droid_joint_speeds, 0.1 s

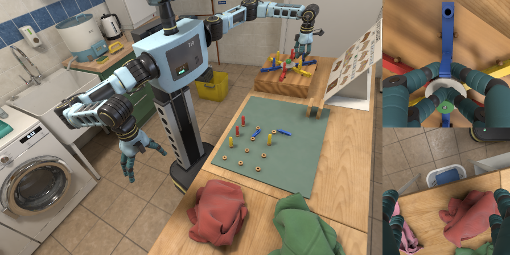R joints -53 85 71 114 -86 107 110, 361 -440 258, 0 0 -100, 0 100 0, 112, tips 19 -66 131, 19 66 131, -19 66 131, -19 -66 131. L joints 83 93 -88 82 -91 88 -55, 367 599 148, -6 2 -100, 71 -70 -5, 5, tips 19 9 129, 19 -12 130, -19 -4 130, -19 5 130. Torso joints 727. Base. Camera 840 -543 776, -62 40 -68, 68 71 -19

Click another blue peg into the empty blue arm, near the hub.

[0.00, 0.00, 0.00, 0.00, 0.00, 0.00, 0.00, 0.00, 0.000, 0.000, 0.000, 0.000, 0.000, 0.000, 0.000, 0.000, 0.000, 0.000, 0.000, 0.000, -0.02, -0.01, -0.01, -0.01, 0.01, -0.03, 0.00, 1.00, 0.010, 0.130, 0.060, 0.000, -0.240, 0.120, 0.000, -0.220, 0.140, 0.000, 0.240, 0.130, 0.000, 0.000, 0.000, 0.00]
